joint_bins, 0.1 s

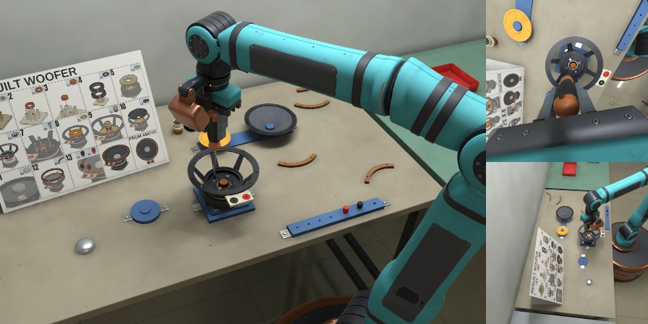R joints -39 -14 109 0 84 -91, 415 287 217, 1 1 -100, -76 -65 -1, 33. Camera -450 467 901, 72 -21 -66, -25 -97 3

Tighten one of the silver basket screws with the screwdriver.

128 128 128 128 128 170 54
